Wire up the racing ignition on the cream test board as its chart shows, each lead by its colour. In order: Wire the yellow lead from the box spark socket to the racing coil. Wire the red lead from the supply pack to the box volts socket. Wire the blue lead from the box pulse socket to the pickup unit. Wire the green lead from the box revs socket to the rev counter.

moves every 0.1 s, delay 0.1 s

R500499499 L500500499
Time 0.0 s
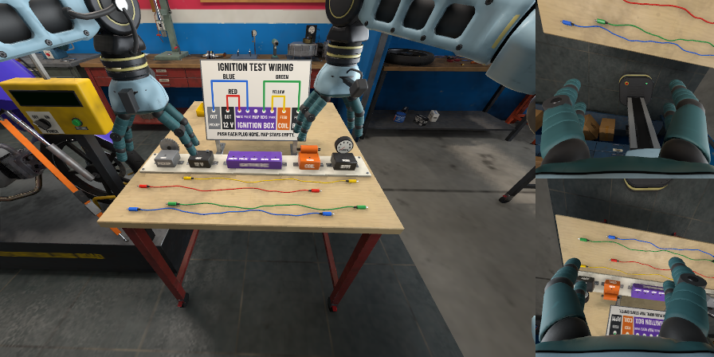C541 R529554355500600500401500486112t519434631i519566631m481566631r481434631e571513292 L441556339500600500599500514112t519566631i519434631m481434631r481566631e407514271

R500497499 L500497499
R500490498e498492501 L500490499e501492502
R500481498e499483501 L500481498e501482501
R500473498e498476501 L500473498e501475501
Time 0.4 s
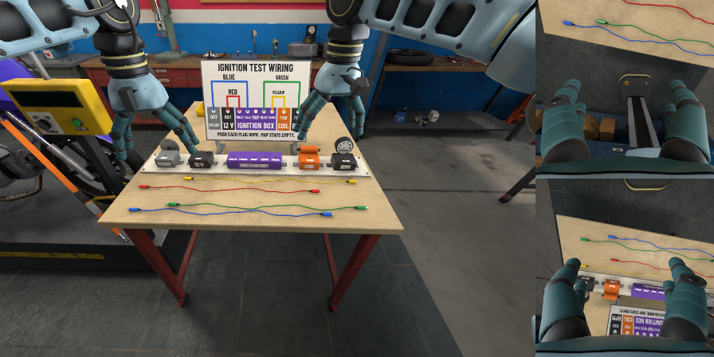C541 R529554355500600500401500486112t519434631i519566631m481566631r481434631e571513292 L441555339500600500599500514112t519566631i519434631m481434631r481566631e407514271

R500469498e496474502 L500469498e503474502
R500470498e496475502 L500470498e503475502
R500473499e497476502 L500473499e502476502
R500478499e499477502 L500478499e500477502
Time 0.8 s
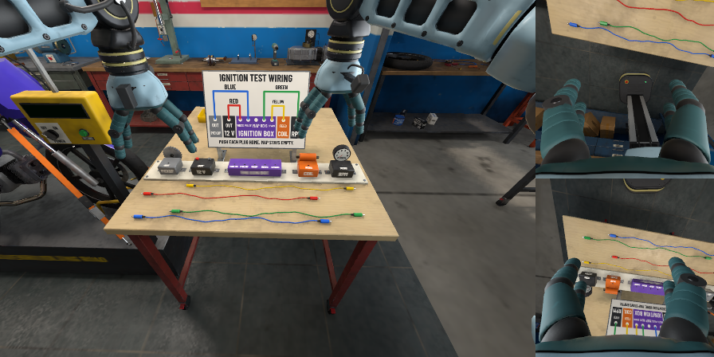C541 R529553355500600500401500486112t519434631i519566631m481566631r481434631e571514292 L441554339500600500599500514112t519566631i519434631m481434631r481566631e408515271

R500485499e500480502 L500485499e499480502
hold
hold
hold
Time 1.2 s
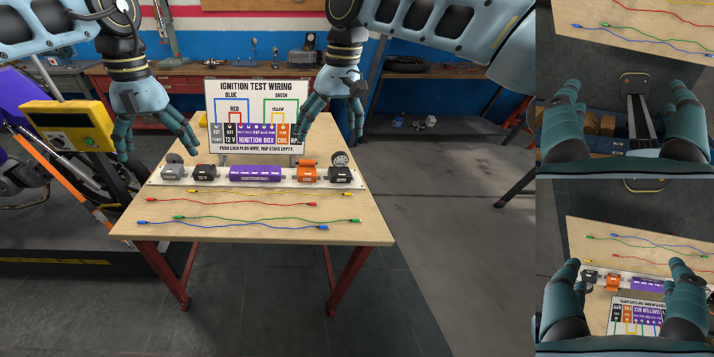C541 R529555355500600500401500486112t519434631i519566631m481566631r481434631e571514292 L441556339500600500599500514112t519566631i519434631m481434631r481566631e407515271

hold
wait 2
B502501499
B509503496
B518506491
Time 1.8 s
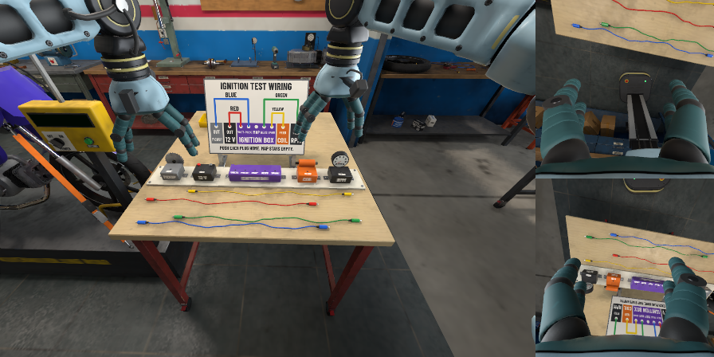C541 R529554355500600500401500486112t519434631i519566631m481566631r481434631e571513292 L441556339500600500599500514112t519566631i519434631m481434631r481566631e407515271

B527509486
R498501503 B535511482
B542513479
B547514476
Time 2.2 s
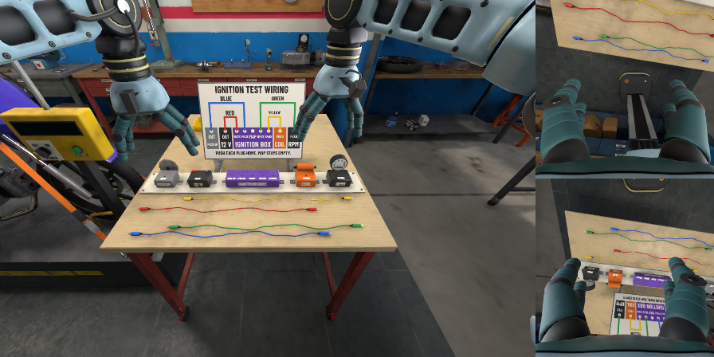C541 R529555356500600500401500486112t519434631i519566631m481566631r481434631e570514295 L441556340500600500599500514112t519566631i519434631m481434631r481566631e406515275

B549515475
B549515475
B548515476
B544514477
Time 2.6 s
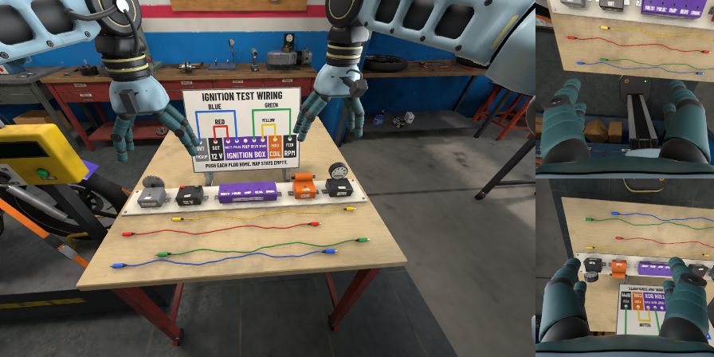C541 R529555355500600500401500486112t519434631i519566631m481566631r481434631e571513292 L441556339500600500599500514112t519566631i519434631m481434631r481566631e407515271

B539513480
B532510484
L501498496 B524508488
B515505492
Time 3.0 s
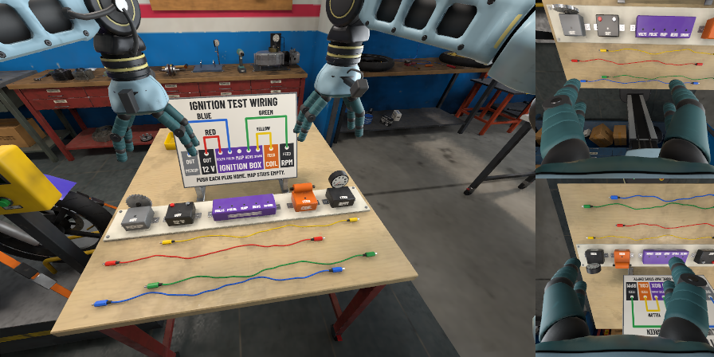C541 R529554355500600500401500486112t519434631i519566631m481566631r481434631e572513291 L441556338500600500599500514112t519566631i519434631m481434631r481566631e407514270

hold
hold
B500500500
hold
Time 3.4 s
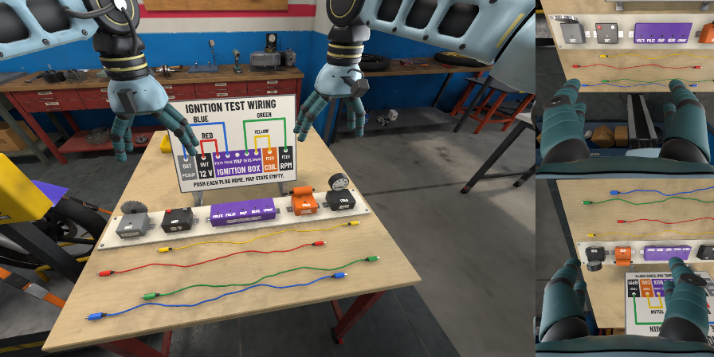C541 R529554355500600500401500486112t519434631i519566631m481566631r481434631e572513291 L441556338500600500599500514112t519566631i519434631m481434631r481566631e407514270

hold
hold
hold
hold
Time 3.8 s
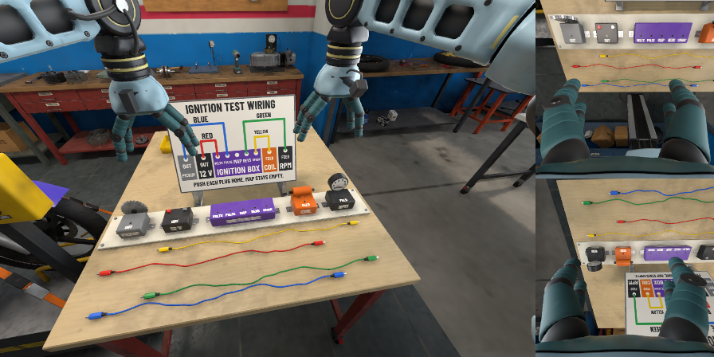C541 R529555355500600500401500486112t519434631i519566631m481566631r481434631e571513292 L441556339500600500599500514112t519566631i519434631m481434631r481566631e407515271

hold
hold
hold
hold
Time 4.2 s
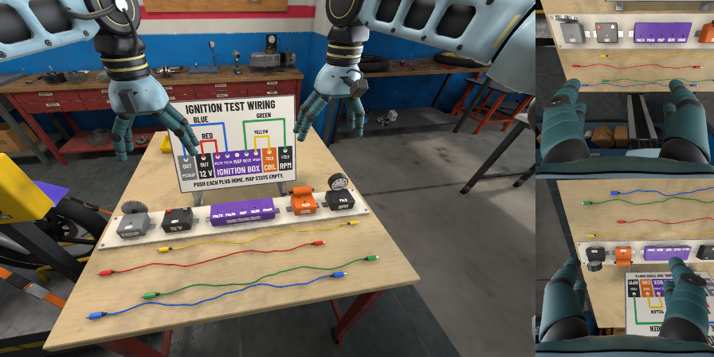C541 R529554355500600500401500486112t519434631i519566631m481566631r481434631e571513292 L441556339500600500599500514112t519566631i519434631m481434631r481566631e407514271

hold
hold
hold
hold
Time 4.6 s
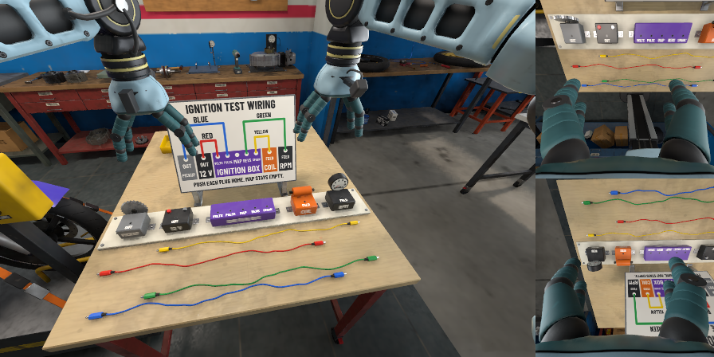C541 R529554355500600500401500486112t519434631i519566631m481566631r481434631e571513292 L441556339500600500599500514112t519566631i519434631m481434631r481566631e407514271

hold
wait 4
R500500498500501500500
R502503499500504500500
R504508501500510500500
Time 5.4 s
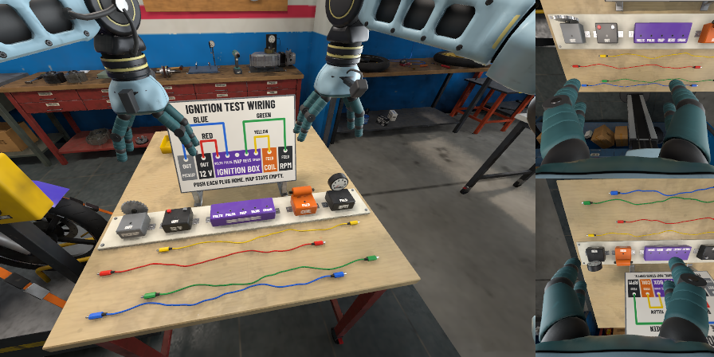C541 R529554355500600500401500486112t519434631i519566631m481566631r481434631e571513292 L441556339500600500599500514112t519566631i519434631m481434631r481566631e407514271

R508514504500517500500e505509505
R511520505499525500500e509514507
R515527506499532501500e512517508
R518533507499539501500e514519508
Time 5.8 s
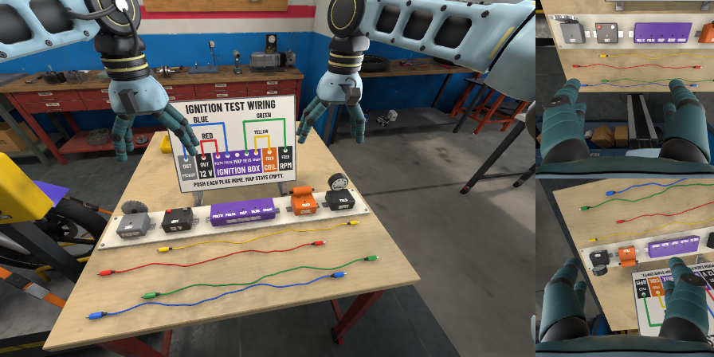C541 R531558356500600500400500500112t519434631i519566631m481566631r481434631e573516293 L441556339500600500599500514112t519566631i519434631m481434631r481566631e407514271

R521538507499546500500e517522507
R523542506498551500500e518525507
R525546505498556500500e520528506
R527548504499560499500e521529504
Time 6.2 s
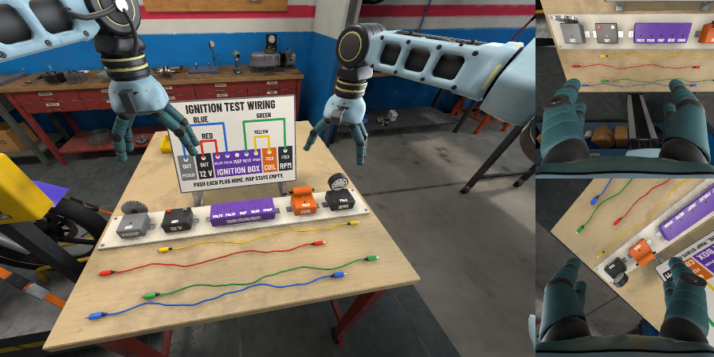C541 R538572359498600498417500555112t519434631i519566631m481566631r481434631e580523295 L441556339500600500599500514112t519566631i519434631m481434631r481566631e407514271

R529550501499562499500e523530502
R529551499499564499500e523530499
R530551496499565499500e524531496
R530549494499564498500e522529494
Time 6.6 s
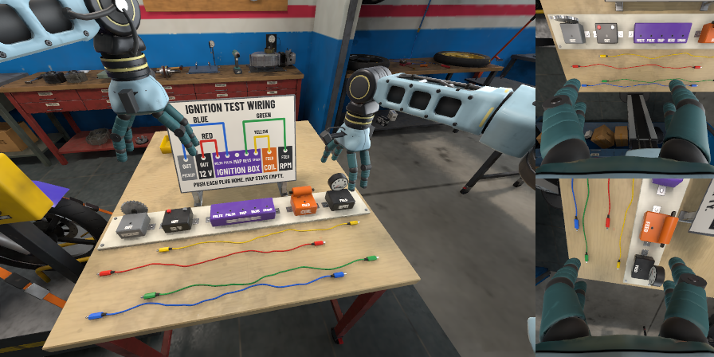C541 R548590361497600497477502597112t519434631i519566631m481566631r481434631e588533295 L441556339500600500599500514112t519566631i519434631m481434631r481566631e407514271

R530547492500563498500e521527493
R529544491500560498500e519526492
R527540489500556498500e518523490
R525536488500552498500e516519489
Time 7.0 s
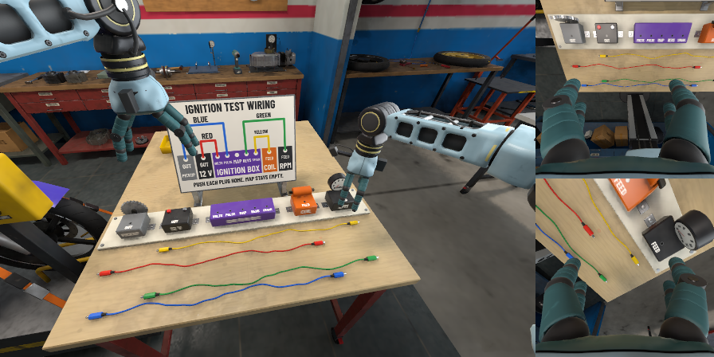C541 R558606359498600498545503589112t519434631i519566631m481566631r481434631e596543292 L441556339500600500599500514112t519566631i519434631m481434631r481566631e407514271

R522530489501546498500e514516489
R519525489501540498500e512515490
R516520491501533498500
R512515492501525499500
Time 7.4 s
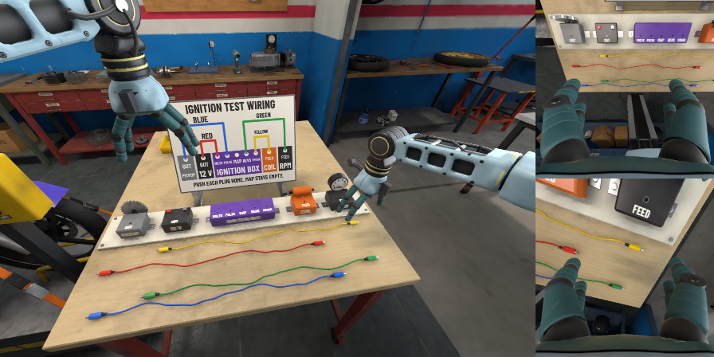C541 R568620355499600499591501541112t519434631i519566631m481566631r481434631e602550288 L441556339500600500599500514112t519566631i519434631m481434631r481566631e407514271

R508511494501517499500
R504505496500510500500
hold
R500500498500501500500
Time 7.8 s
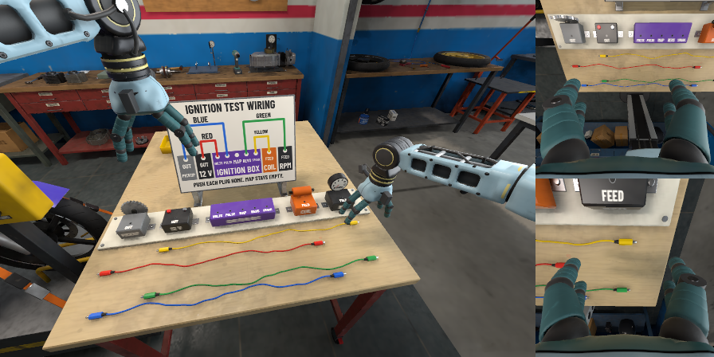C541 R571624353500600500599500516112t519434631i519566631m481566631r481434631e604552286 L441556339500600500599500514112t519566631i519434631m481434631r481566631e407515271

hold
hold
hold
hold
hold
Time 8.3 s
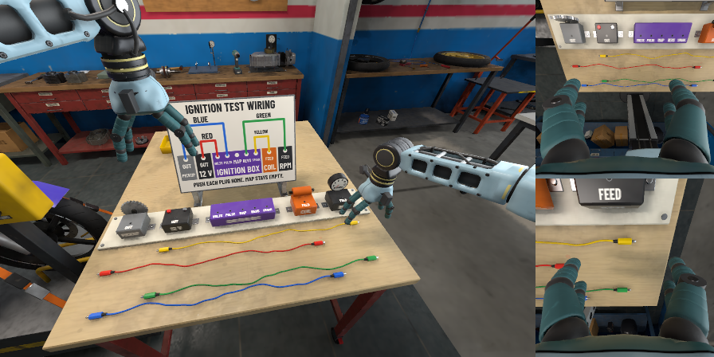C541 R572625353500600500599500515112t519434631i519566631m481566631r481434631e604552286 L441556339500600500599500514112t519566631i519434631m481434631r481566631e407515271

R499498498
hold
R499498498
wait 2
R499500500t500511500i500490500m500490500r500510500 L496506498t500489500i500511500m500511500r500489500
R499501500t500512500i500488500m500488500r500512500 L493514497t500488500i500512500m500512500r500488500
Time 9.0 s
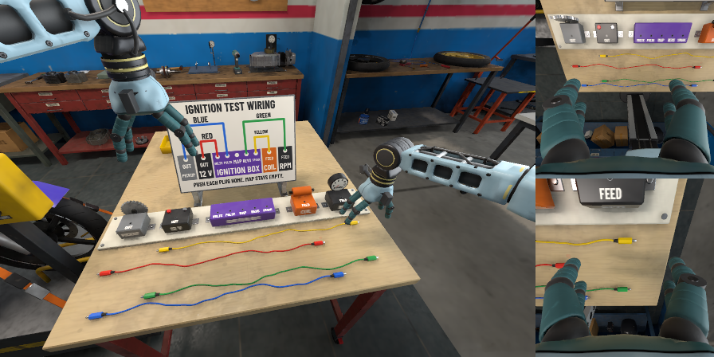C541 R571624353500600500599500515112t519434631i519566631m481566631r481434631e604552286 L441556339500600500599500514112t519566631i519434631m481434631r481566631e407515271

R499503501t500511500i500489500m500489500r500511500 L489523496t500489500i500511500m500511500r500489500
R498504502t500511499i500490499m500490499r500510499 L487530496t500489499i500510499m500510499r500489499
R498505503t500511499i500489500m500489500r500511500 L484537496t500489499i500511500m500511500r500489500
R498505503t500511494i500489497m500489497r500511497 L482542495t500488494i500511496m500511496r500489496
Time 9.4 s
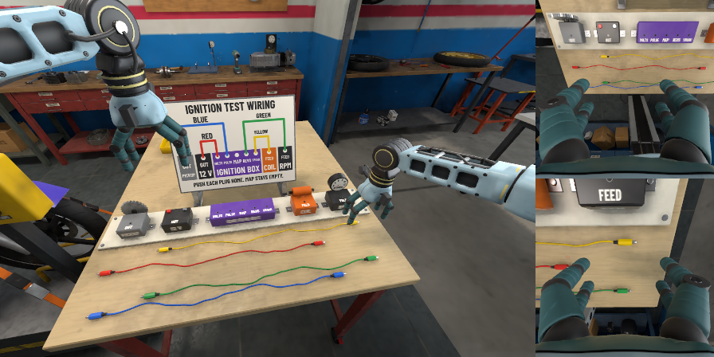C541 R571626354500600500599500515089t519448631i519553631m481553631r481447631e604552287 L438563338500600500599500514089t519552631i519447631m481447631r481553631e402517270

R499506503t500514486i500488490m500488490r500512490 L481545495t500486486i500512489m500512489r500488488
R499506503t500516483i500486485m500486485r500514485 L481546494t500484483i500515484m500515484r500484484e483515497
R499506503t500513485i500485483m500485483r500515483 L480547495t500487486i500515484m500515484r500485484e485515497
R499507503t500509490i500488487m500488487r500512487 L480547495t500491491i500512488m500512488r500488488
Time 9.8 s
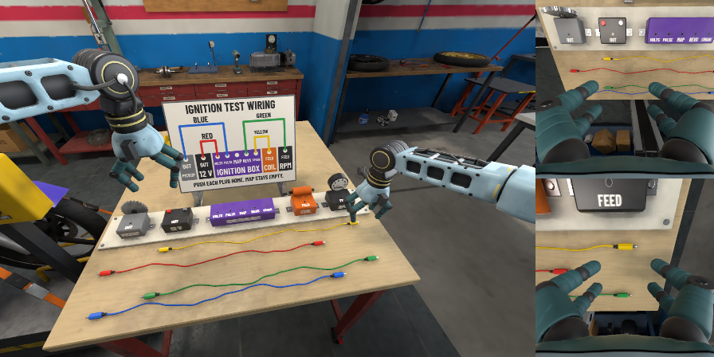C541 R571628355500600500599500515056t519466619i519538624m481538624r481462624e603553288 L432579337500600500599500514056t519534619i519462623m481462623r481538623e396522269

R499507503t500508495i500491491m500491491r500509491 L480547495500499500500t500492494i500509491m500509491r500491491
R498507503t500503498i500492495m500492495r500508495 L480546494t500493497i500508495m500508495r500492495
R499507502t500504499i500493497m500493497r500507497 L481546494t500498499i500507497m500507497r500496498e486524499
R499507501t500503499i500498498m500498498r500502498 L481547494t500498500i500503499m500503499r500496499e487526500
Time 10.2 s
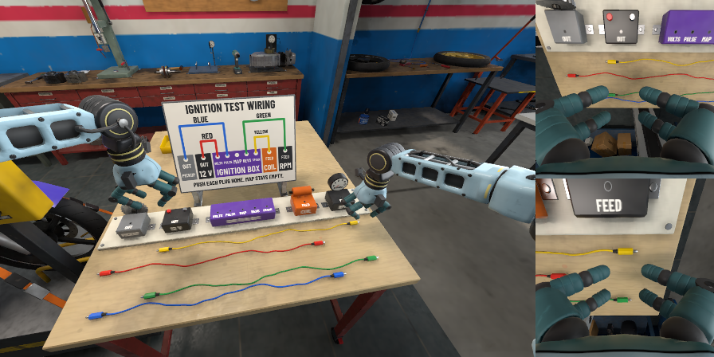C541 R571631357500600500599500516032t519477609i519525611m481525611r481475611e601554289 L425596336500600500599500515031t519522609i519475610m481475610r481524610e390528268

R499507501t500501500i500499499m500499499r500501499 L482548495i500502499m500502499r500498499
R499508501t500503499i500495498m500495498r500505498 L484547496t500496498i500504497m500504497r500495497
R500508500t500500501i500499500m500499500r500501500 L487546496t500499500i500501500m500501500r500499500e493526502
R500507499t500503499i500496498m500495498r500505498 L489543497e494526502
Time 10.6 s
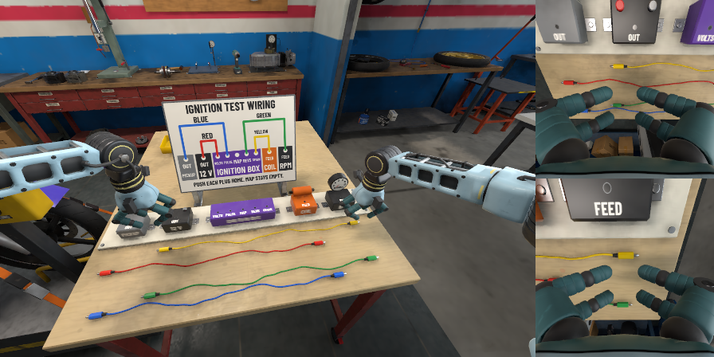C541 R571633358500600500599500515026t519479609i519522609m481522609r481478609e600555291 L418613334500600499599500515024t519520609i519479609m481479609r481520609e386537268

R500506499t500500501i500500501m500500501r500500501 L492540497
R500505499 L494536497
R500505499t500499500i500501501 L496531498
R500504499 L498526498
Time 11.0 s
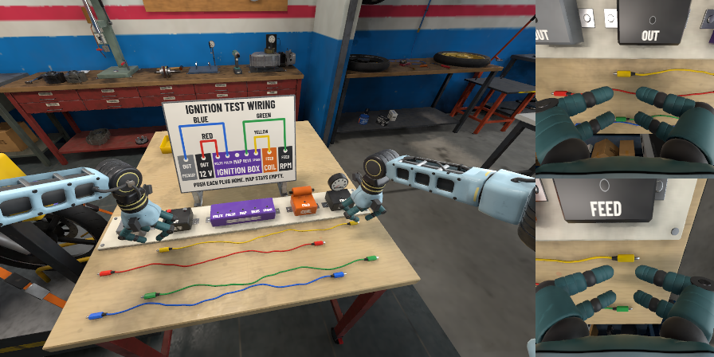C541 R571636358500600500599500515023t519480609i519519609m481519609r481481609e600556291 L415628334500600499599500515024t519520609i519480609m481480609r481520609e385545269

R500503499m500501500r500499500 L499521499
R500502499 L500517499
L500510499
L500505498
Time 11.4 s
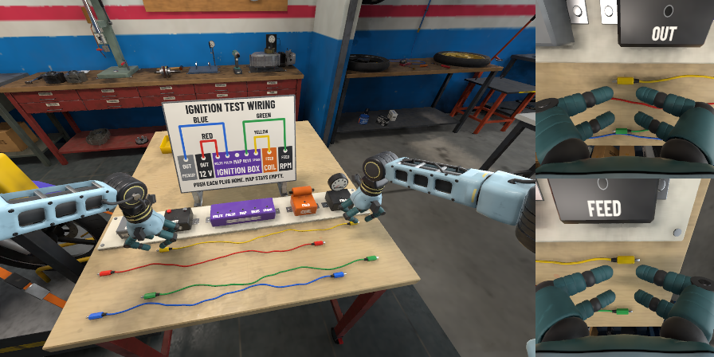C541 R571638358500600500599500515024t519480609i519520609m481520609r481480609e599557291 L415637334500600499599500515024t519520609i519480609m481480609r481520609e386549270

L500501499
hold
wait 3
L500499498
hold
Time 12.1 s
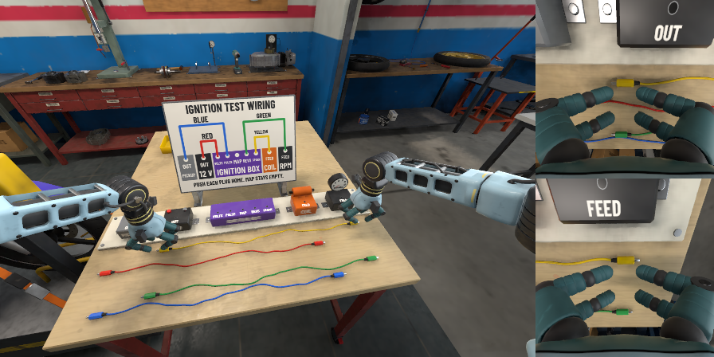C541 R571638358500600500599500515024t519480609i519520609m481520609r481480609e599557291 L415638334500600500599500515024t519520609i519480609m481480609r481520609e386550271

hold
hold
R500504500t500505500i500495500m500495500r500505500 L500504499t500495500i500505500m500505500r500495500
R500509500 L500508499
R501512501t500505500i500495500m500495500r500505500 L500512499t500495500i500505500m500505500r500495500
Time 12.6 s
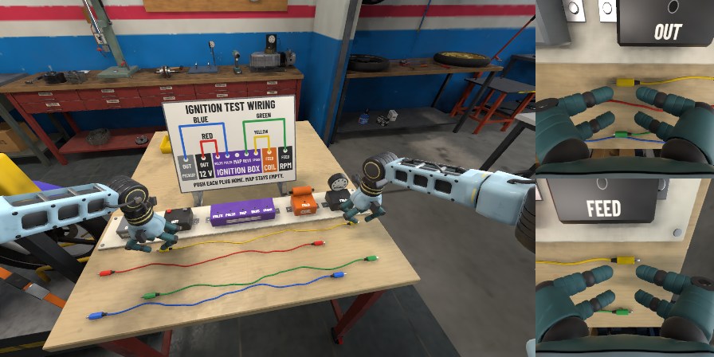C541 R571638358500600500599500515023t519481609i519519609m481520609r481480609e599557292 L415638334500600500599500515022t519519609i519480609m481480609r481520609e386550271

R500513501t500505500i500495500m500495500r500505500 L500513499t500495500i500505500m500505500r500495500
R500513501t500501500i500498499m500497499r500503499 L500513499t500499499i500502499m500502499r500498499
R500513500t500506496i500490494m500490494r500510494 L500512499t500494496i500509494m500509494r500491494
R501513499t500502499i500496498m500496498r500504498 L500512498t500498499i500504498m500504498r500496498
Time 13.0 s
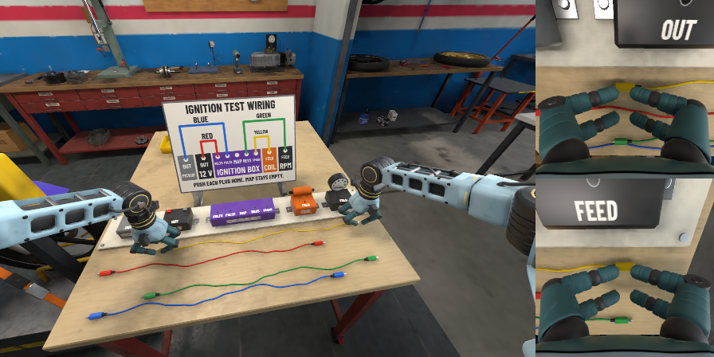C541 R571643359500600500599500515011t519487609i519514609m481514609r481486609e597559293 L415643334500600500599500515011t519513609i519486609m481486609r481514609e387552272

R500512498t500506496i500491494m500491494r500509494 L500512498t500494497i500509495m500509495r500491495
R500511496t500500501i500500501m500499501r500501501 L500511497t500500501i500501501m500501501r500500501
R501510493t500499502i500503503m500503503r500497503 L501511495t500502502i500497503m500497503r500503503
R501508491 L501508491
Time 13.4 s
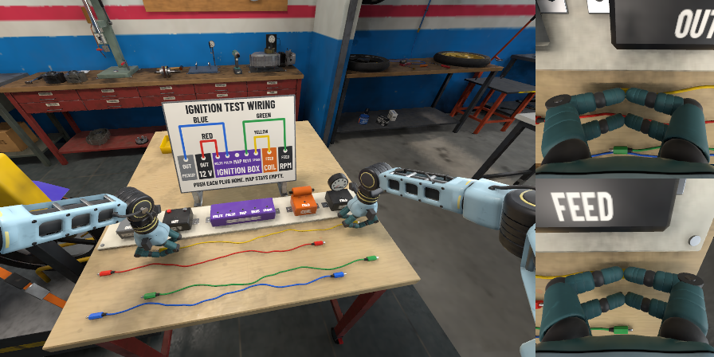C541 R571648359500600500599500515000t519491606i519506605m481507605r481493605e597561293 L415647333500600500599500515000t519508606i519493605m481493605r481507605e387554273

R501505488t500498502i500504503 L501506489r500503503e495506494
R502502486t500499501e506496495 L502503487
R502500485e507496494 L502501487
R502497487 L502498487
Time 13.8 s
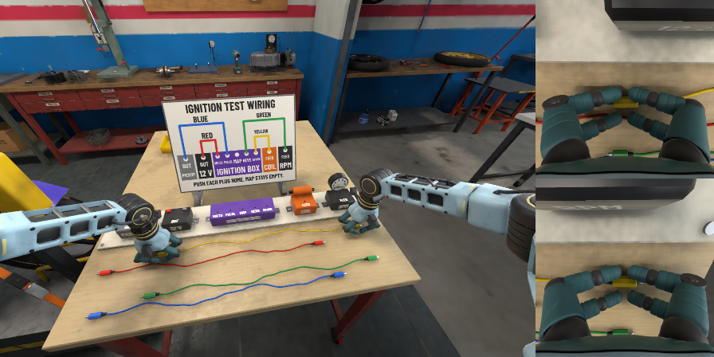C541 R572650355500600500599500515006t519489609i519511609m481511608r481489608e599561291 L415650330500600500599500515006t519511609i519489608m481489608r481511609e386555271

R502496489 L501496490
R501492493 L500492494
R500490497 L500490497
R500491499 L500492499
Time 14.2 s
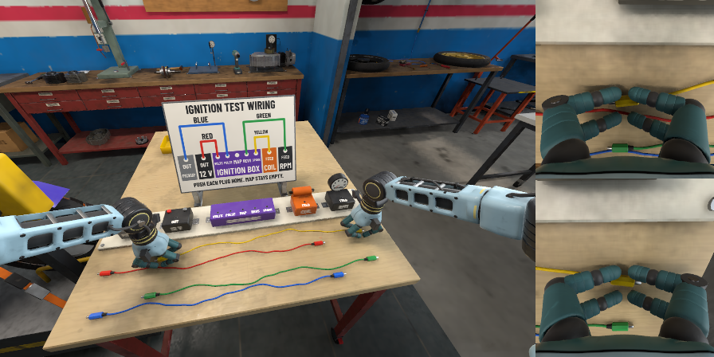C541 R572649351500600500599500515007t519489609i519511609m481511609r481489609e602560289 L416649327500600500599500515007t519511609i519489609m481489609r481511609e384554269

hold
hold
hold
hold
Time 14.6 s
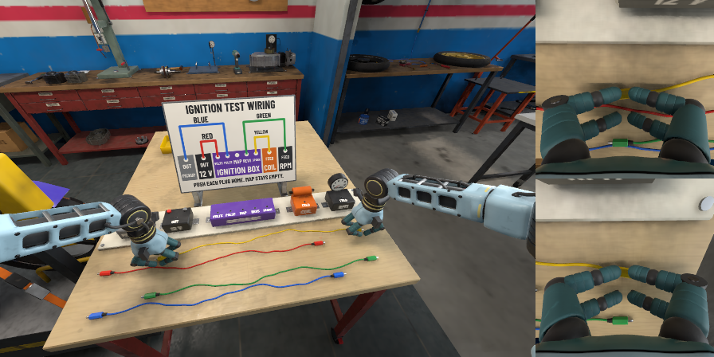C541 R572647351500600500599500515007t519489609i519511609m481511609r481489609e602559288 L416647327500600500599500515007t519511609i519489609m481489609r481511609e384553269

hold
R499496499500497499500t500491500i500509500m500509500r500491500 L500496498501502500500t500509500i500491500m500491500r500509500
R499493499500494499500 L500493499501506500500
R499492499500488500500t500493500m500508500r500492500 L500492499500512500500t500507500
R500493499500482500500 L500493499500519500500i500497500m500497500
R499493499500475500500i500501500 L501494500500525500500
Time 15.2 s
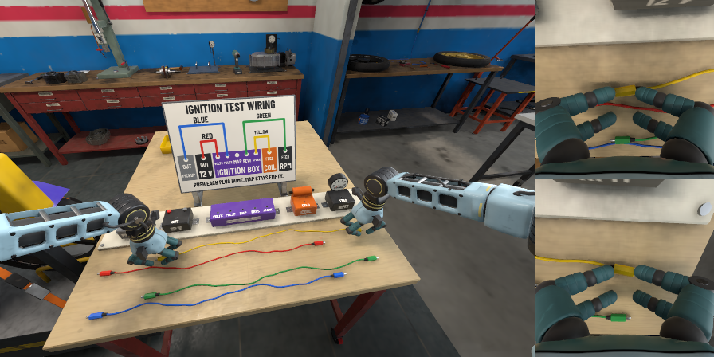C541 R572646351501600500597500522022t519480609i519519609m481519609r481481609e602559288 L416645327500600500600500509022t519520609i519481609m481481609r481519609e383553268

R498493500500469500500 L501494500500531500500
R497493500500466500500 L502494501500534500500
R496494501500464500500e498497502 L502494501500536500500
R495494501500463500500e497496503 L503494502500537500500
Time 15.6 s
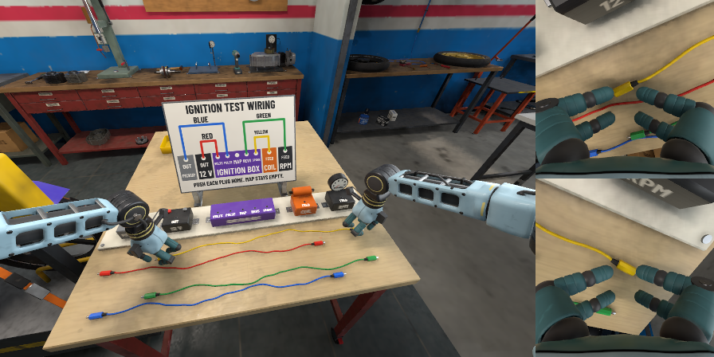C541 R572643352500600500584500555024t519480609i519520609m481520609r481480609e603559288 L416643327500600500596500473024t519520609i519480609m481480609r481520609e383552268

R494495501500463500500e496497504 L504495503500537500500
R494496501500463500500e496499504 L505496503500537500500
R494497502500464500500e495500505 L505498503500536500500
R494498502500466500500 L505498503500534500500
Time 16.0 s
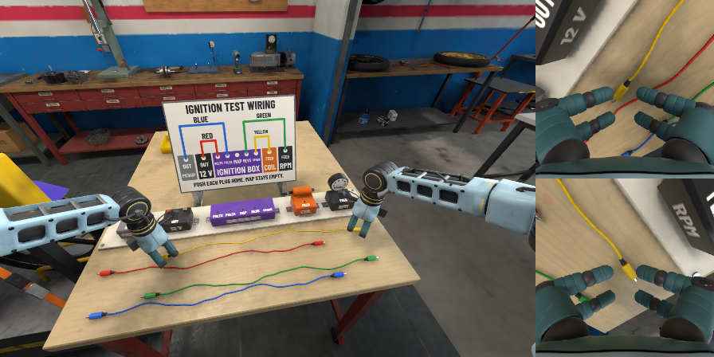C541 R570642352501600500551499586024t519480609i519520609m481520609r481480609e602557289 L418642329500600500575500433024t519520609i519480609m481480609r481520609e384552269

R494499501500470500500 L505499503500530500500
R495499500500475500500 L504499503500525500500
R496499500499481500500 L503499502500519500500
R497499500499488500500 L501499501500512500500
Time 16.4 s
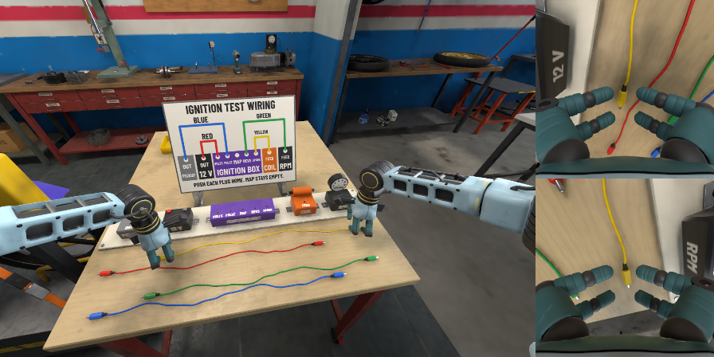C541 R568642353500600501515499599024t519480609i519520609m481520609r481480609e601558290 L420641330500600500544500410024t519520609i519480609m481480609r481520609e385553270

hold
L500500499
hold
R500499499501500500500
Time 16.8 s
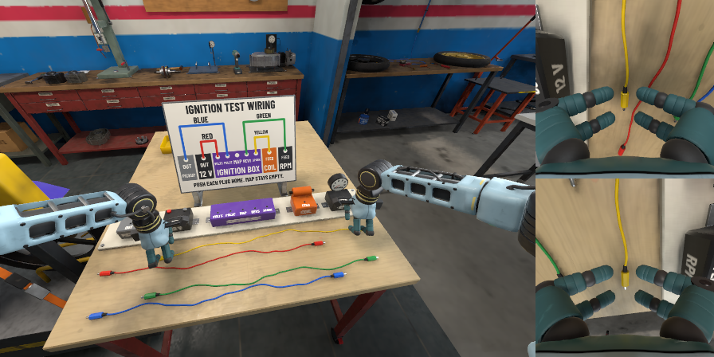C541 R567642354500600500504500600024t519480609i519520609m481520609r481480609e600558290 L420641331500600500534500406024t519520609i519480609m481480609r481520609e385553270

hold
hold
R499505499 L501505500501501500500t500498500i500501500m500501500r500498500
R498511500 L501510500501502500500t500496498i500506497m500506497r500493497
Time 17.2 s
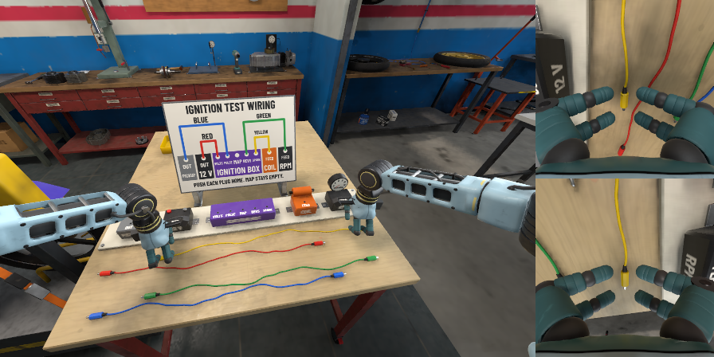C541 R567642354500600500504500600024t519480609i519520609m481520609r481480609e600558290 L420641331500600500534500406024t519520609i519480609m481480609r481520609e385553270

R498516500 L501515500500503500500t500497500i500503500m500503500r500496500
R499517500 L501517499500503500500t500495497i500508496m500508496r500492495
R500516499 L501517499t500501501i500499501m500499501r500500501
R500514499 L500515499t500500501i500499501m500499501
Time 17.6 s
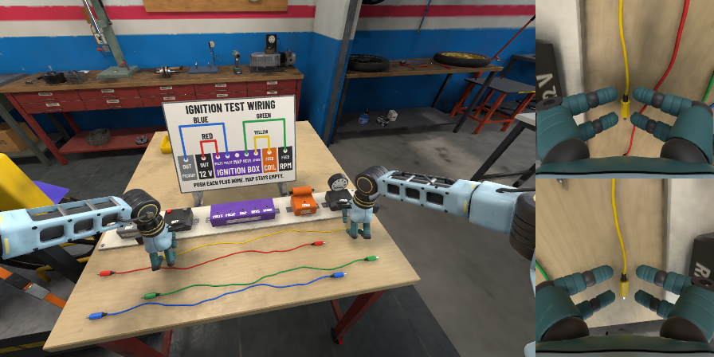C541 R567647354500600500504500600024t519480609i519520609m481520609r481480609e599560291 L421647331500600500531500405013t519515607i519486607m481486607r481514607e386555272

R499511499 L500511499i500497503m500497503
R500508499 L500508499
L500504499
hold
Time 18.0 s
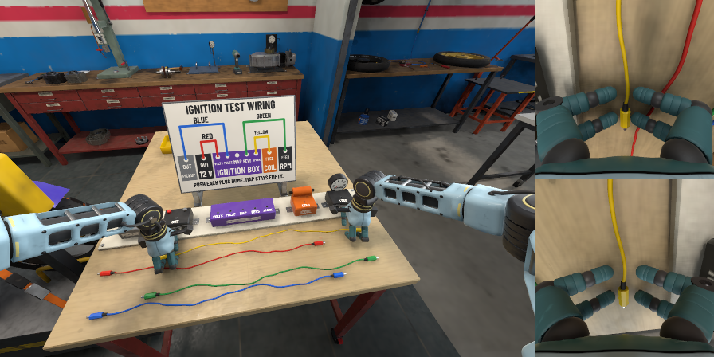C541 R567651354500600500504500600023t519480609i519520609m481520609r481480609e598562292 L421651331500600501531501405016t519516609i519484609m481484609r481516609e387558273

Rr500500501
Rm500500501 Lr500501501
Rt500499501i500500501
Rt500504501i500496501m500496501r500504501 Lt500496501i500505501m500505501r500496501
Li500505500m500505500
Rt500504500i500495500m500495500r500505500 Lt500495500i500505500r500495500
Rt500505500i500495500m500495500r500505500 Lt500495500i500505500m500501500r500500501
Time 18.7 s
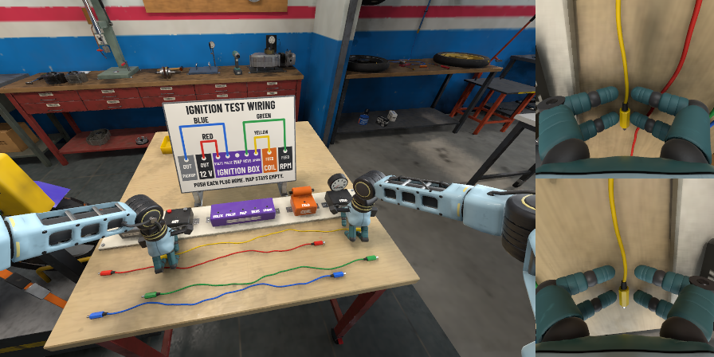C541 R567651355500600501504499600018t519483609i519518609m481518609r481483609e598562293 L421651332500600501531501405011t519513609i519486609m481486609r481513609e388558273

Ri500495500m500495500r500505500 Lt500495500i500505500r500501500
Rt500504501i500496501m500496501r500504501 Lt500495500i500505500
Rt500504501i500496501m500501501r500499501 Lt500495500i500505500m500499500
Rt500504501i500496501 L500502499t500495500i500505500
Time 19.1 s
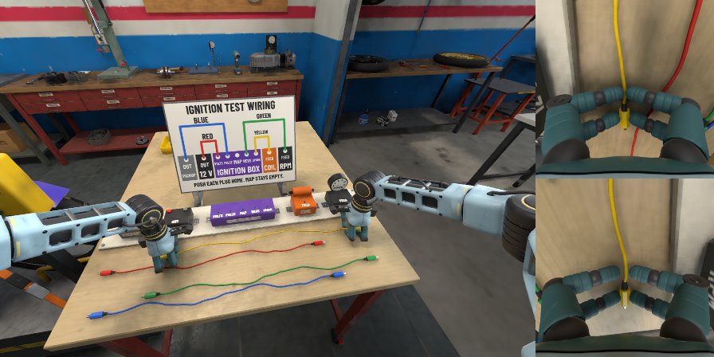C541 R567651355500600501504499600008t519488608i519512608m481513609r481487608e598562293 L421651331500600501531501405000t519508609i519491609m481487609r481513609e388558273

Rt500505500i500495500 Lt500500499i500501500m500501500
Rt500505500i500495500 Lt500497497i500506496m500507497r500494497
Rt500505500 Lt500493494i500511491m500512492r500488492
Rt500501500i500500501 Lt500490493i500514489m500514490r500486490
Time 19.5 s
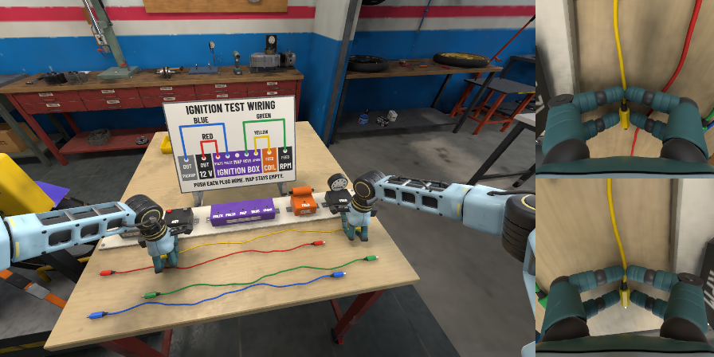C541 R567651355500600501504499600000t519493609i519508609m481514609r481486609e598562293 L421651332500600501531501405000t519507609i519492609m481487609r481513609e387558273

R500503499499500500500t500503498i500495497m500494497r500506497 Lt500491493
Rt500506495i500489492m500489493r500511493 Li500512490
Rt500508493i500486489m500486490r500514490
hold
